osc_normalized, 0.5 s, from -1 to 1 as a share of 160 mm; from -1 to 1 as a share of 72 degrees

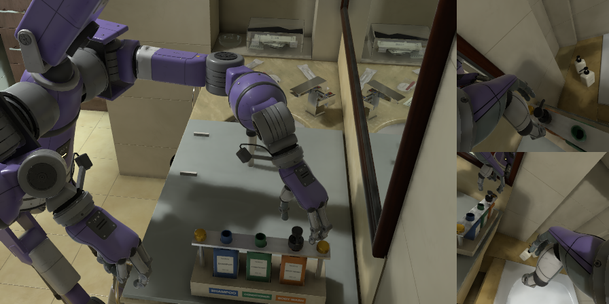R 441 -280 276, -1 1 -100, 100 0 -1, 50, tips 15 14 124, 24 79 125, 6 79 125, -10 40 66. L 670 1 222, 0 0 -100, -92 40 0, 66, tips 15 -6 124, 24 -87 125, 6 -87 125, -10 -40 66. Base. Camera 826 -669 921, -34 72 -60, 90 43 0

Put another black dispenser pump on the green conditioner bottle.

[0.000, 0.000, 0.000, 0.000, 0.000, 0.000, -0.04, 0.000, 0.000, 0.000, 0.000, 0.000, 0.000, 0.000, 0.000, 0.000, 0.000, 0.000, 0.000, -0.298, 0.470, 0.182, -0.003, 0.005, -0.094, -0.38, 0.000, 0.000, 0.000, 0.000, 0.000, 0.000, 0.000, 0.000, 0.000, 0.000, 0.000, 0.000, 0.000, 0.000, 0.000]
